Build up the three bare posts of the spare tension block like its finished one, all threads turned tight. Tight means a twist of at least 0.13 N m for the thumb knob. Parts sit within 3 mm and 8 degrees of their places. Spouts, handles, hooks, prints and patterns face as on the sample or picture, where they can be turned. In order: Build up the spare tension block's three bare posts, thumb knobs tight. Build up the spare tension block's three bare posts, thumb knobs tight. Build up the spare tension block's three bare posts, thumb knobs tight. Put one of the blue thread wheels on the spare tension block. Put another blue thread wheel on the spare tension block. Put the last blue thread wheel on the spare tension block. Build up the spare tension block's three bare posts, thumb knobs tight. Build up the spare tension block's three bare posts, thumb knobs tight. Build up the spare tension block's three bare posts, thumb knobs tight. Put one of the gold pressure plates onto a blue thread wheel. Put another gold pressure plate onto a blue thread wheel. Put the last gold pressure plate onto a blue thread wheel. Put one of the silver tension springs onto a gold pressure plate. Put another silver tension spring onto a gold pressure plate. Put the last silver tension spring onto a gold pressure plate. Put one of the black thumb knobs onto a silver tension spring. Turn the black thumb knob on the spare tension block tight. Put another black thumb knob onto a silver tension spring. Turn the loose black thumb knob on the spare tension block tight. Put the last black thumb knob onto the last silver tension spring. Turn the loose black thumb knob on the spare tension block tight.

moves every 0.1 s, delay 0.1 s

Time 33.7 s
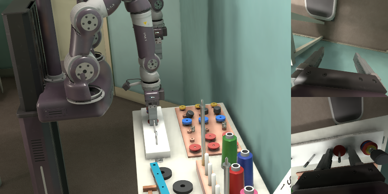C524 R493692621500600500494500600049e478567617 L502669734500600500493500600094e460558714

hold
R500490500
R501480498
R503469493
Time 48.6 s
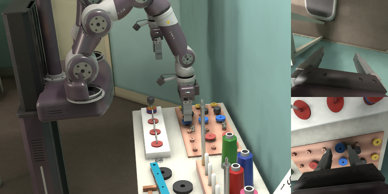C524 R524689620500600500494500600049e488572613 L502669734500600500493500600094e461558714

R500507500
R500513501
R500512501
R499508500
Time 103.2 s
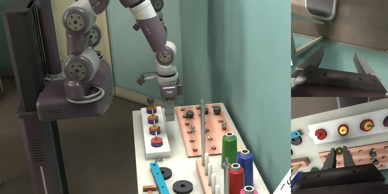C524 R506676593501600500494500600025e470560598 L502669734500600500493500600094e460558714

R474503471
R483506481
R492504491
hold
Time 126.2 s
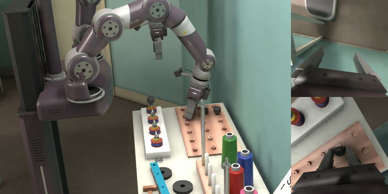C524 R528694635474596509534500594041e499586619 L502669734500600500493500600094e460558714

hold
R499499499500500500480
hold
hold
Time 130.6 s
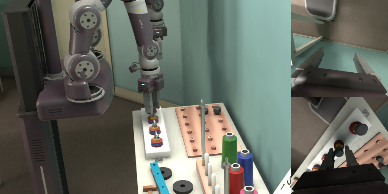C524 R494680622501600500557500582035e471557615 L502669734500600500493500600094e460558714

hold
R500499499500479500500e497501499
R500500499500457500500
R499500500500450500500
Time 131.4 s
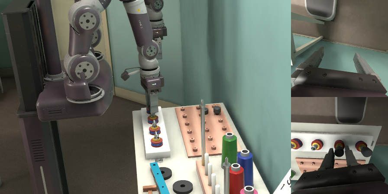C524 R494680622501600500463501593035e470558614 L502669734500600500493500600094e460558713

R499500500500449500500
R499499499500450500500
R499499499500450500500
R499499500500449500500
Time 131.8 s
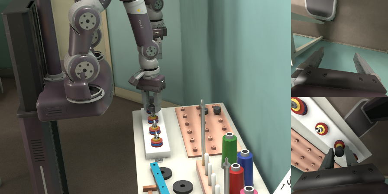C524 R493680622500600500409500541035e470558614 L502669734500600500493500600094e460558714

R499500500500449500500
R500500499500449500500
R500499499501449500500
R499499499501450500500
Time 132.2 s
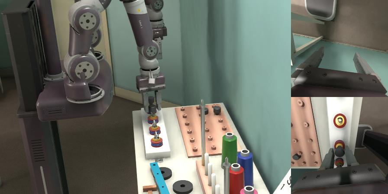C524 R494680622500600500406500466035e470558614 L502669734500600500493500600094e460558714

R499499500500450500500
R499499500500449500500
R499500500500449500500
R499500499500449500500
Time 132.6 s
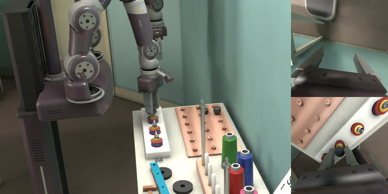C524 R493680622500600500456500410035e470558614 L502669734500600500493500600094e460558714

R499499499500453500500
R500499499501471500500
R500499500501490500500
hold
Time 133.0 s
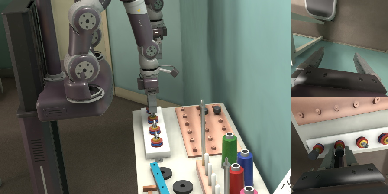C524 R494680622500600500510500400035e470558614 L502669734500600500493500600094e460558714

R499499500500500500486
hold
hold
hold
R500500500500504499495
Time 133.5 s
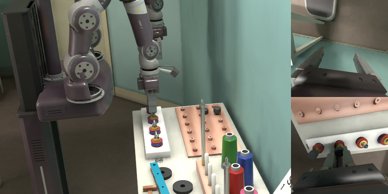C524 R493680621500600500510500401025e470558614 L502669734500600500493500600094e460558713

R500500500500524499500
R500500500500544499500
R500500500500553499500
R500500500500555500500
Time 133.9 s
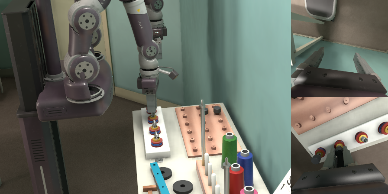C524 R493680621500600500476500403025e470558614 L502669734500600500493500600094e460558714

R500500500499555500500
R500500500499555499500
R500500500500555500500
R500499500500555500500
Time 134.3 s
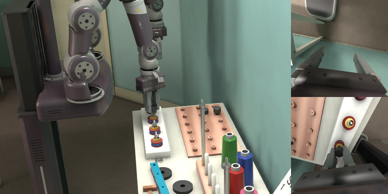C524 R493680621500600500418500443025e470558614 L501669734500600500493500600094e460558714

R500499500500555500500
R500499500500555500500
R500499500499555500500
R500499500499555500500
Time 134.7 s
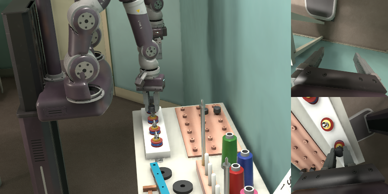C524 R493680621500600500406500533025e470558614 L502669734500600500493500600094e460558714

R500499500500555499500
R500499500500555499500
R500499500499555500500
R500499500499555500500
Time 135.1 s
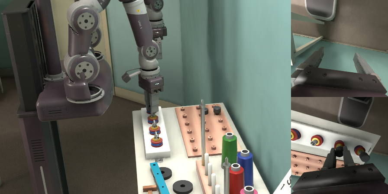C524 R493680621500600500452500588025e470558614 L502669734500600500493500600094e460558714

R500499500500555499500
R500499500500555499500
R500499500499555500500
R500499500499555499500
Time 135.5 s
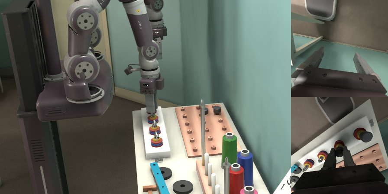C524 R493680621500600500542500591025e470558614 L502669734500600500493500600094e460558714

R500499500499555499500
R500499500500555500500
R500499500500555500500
R500499500500555499500
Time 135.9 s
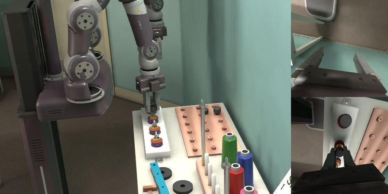C524 R493680621500600500592500540025e469558614 L502669734500600500493500600094e460558714

R500499500500555499500
R500499500499555500500
R500499500499555500500
R500499500500551499500
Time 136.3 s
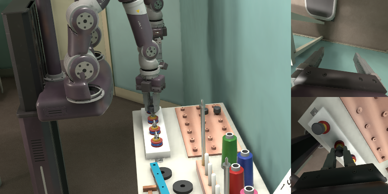C524 R493680621500600500586500449025e469558614 L502669734500600500493500600094e460558714

R500499500500532499500
hold
hold
hold
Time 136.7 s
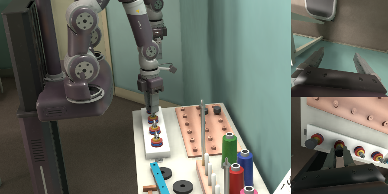C524 R493680621500600500552500415025e469558614 L502669734500600500493500600094e460558714

R500499500500500500510
hold
hold
hold
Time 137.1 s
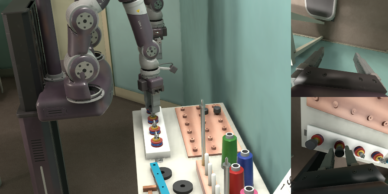C524 R494680622500600500552500414035e469558614 L502669734500600500493500600094e460558714

R498499500500487499500
R498499500500465500500
R499500499500450500500
R500500499500446500500
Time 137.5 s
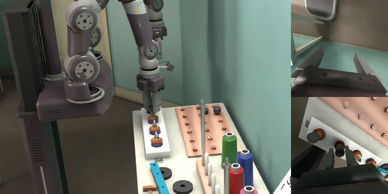C524 R493680622500600500578500437035e469558614 L502669734500600500493500600094e460558714

R499499499500446500500
R499499500500445500500
R499499500500445500500
R499500499501445501500
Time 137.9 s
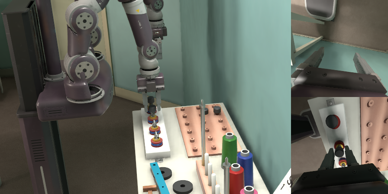C524 R494680622501600499600499504035e469558614 L502669734500600500493500600094e460558714

R499500499501445501500
R499499500500446500500
R499499500500446500500
R499499499500445500500
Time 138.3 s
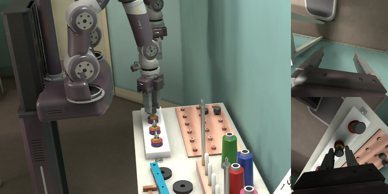C524 R494680622500600500564500577035e469558614 L502669734500600500493500600094e460558714

R499500499500445500500e503500501
R499500500500445500500
R500499500500445500500
R500499499500446500500
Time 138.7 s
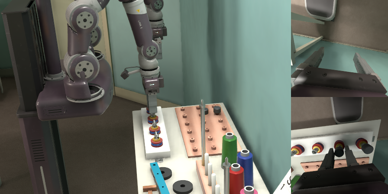C524 R493680622501600500487501599035e469558614 L502669734500600500493500600094e460558714

R499499499500446500500
R499500500500445501500
R499500500500445501500
R499499499501445500500
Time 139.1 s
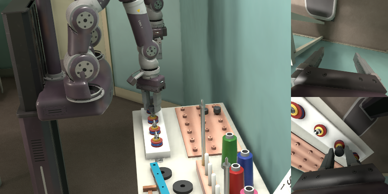C524 R494680622500600499413500548035e470558614 L502669734500600500493500600094e460558714

R499499499501445500500
R499499499500446500500
R499499500500446500500
R499499500500445500500
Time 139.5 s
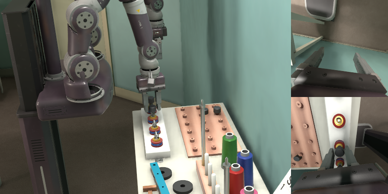C524 R493680622500600500405500469035e470558614 L502669734500600500493500600094e460558714

R499500499500445500500
R499500499501445500500
R499499500501445500500
R500499500500446500500
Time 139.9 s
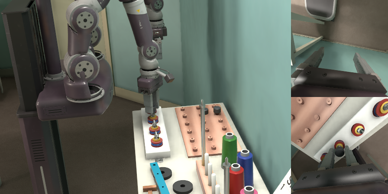C524 R493680622500600500460500409035e470558614 L502669734500600500493500600094e460558714

R500499499500458500500
R499500499500480500500
R499500500500495500500
hold
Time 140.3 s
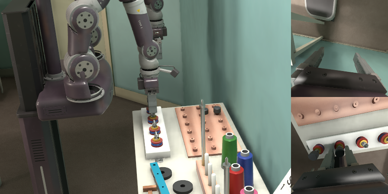C524 R494680622500600499507499400035e470558614 L502669734500600500493500600094e460558714

R499499499500500500486
hold
hold
hold
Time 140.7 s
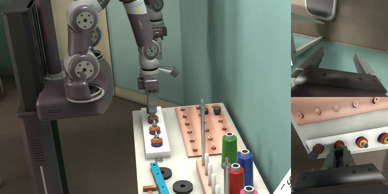C524 R494680621500600499508499400027e470558614 L502669734500600500493500600094e460558714

R499499500500513499500
R499499500500535499493
R499499500500550500504
R499499500500554500500
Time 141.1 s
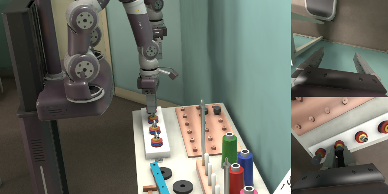C524 R494680621500600500473500404027e469558614 L502669734500600500493500600094e460558714

R499499500500555499500
R499499501500555500500
R499499501500555500500
R499499501500555499500
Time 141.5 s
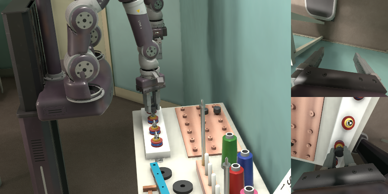C524 R493680621500600500411500455027e469558614 L502669734500600500493500600094e460558714

R499499501500555500500
R500499501500555500500
R500499501500555500500
R500499501500555499500
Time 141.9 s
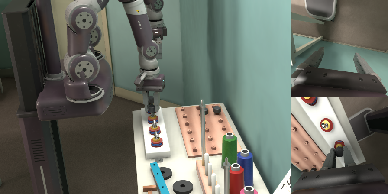C524 R493680621500600500407500536027e469558614 L502669734500600500493500600094e460558714

R500499501500555499500
R500499501500555500500
R500499501500555500500
R500499500500555499500
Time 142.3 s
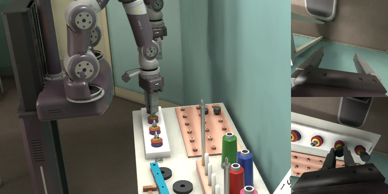C524 R493680621500600500464500593027e469558614 L502669734500600500493500600094e460558714

R500499500500555499500
R500499500499555500500
R500499500499555500500
R500499500499554499500
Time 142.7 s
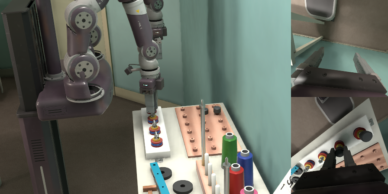C524 R493680622500600500544500590027e469558614 L502669734500600500493500600094e460558714

R500499500499554499500e502498501 Le500501500
R500499500500555500500
R500499500500555500500
R500498500500555500500
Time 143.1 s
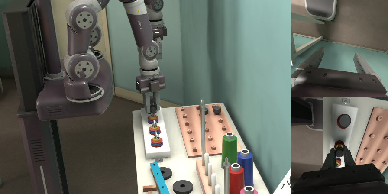C524 R493680622500600500596500528027e470558614 L501669734500600500493500600094e460558714

R500498500500555500500
R500498500499555500500
R500498500499555500500
R499498500500555499500
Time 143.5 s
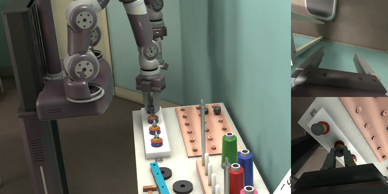C524 R493680622500600500590500457027e470558614 L502669734500600500493500600094e460558714

R499498500500543499500
R499498500500520500500
R499498500500505500500
hold
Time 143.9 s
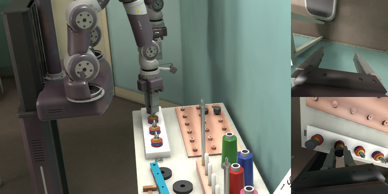C524 R493680622500600500550500414027e470558614 L502669734500600500493500600094e460558714

hold
R499498500500499500510
R499498500500499500509
R499499500500500500500
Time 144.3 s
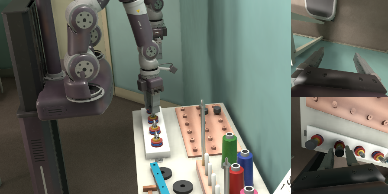C524 R494680622500600500550500414037e469558614 L502669734500600500493500600094e460558714

hold
R499500499500488500500
R499499499500465500500
R499499500500450500500
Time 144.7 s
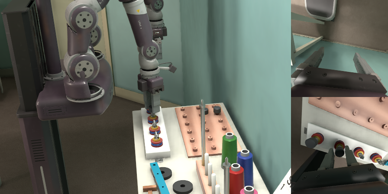C524 R494680622500600500562500422036e469558614 L502669734500600500493500600094e460558714

R499499500500446500500
R499500499500445500500
R499500499500445500500
R499499500501445500500
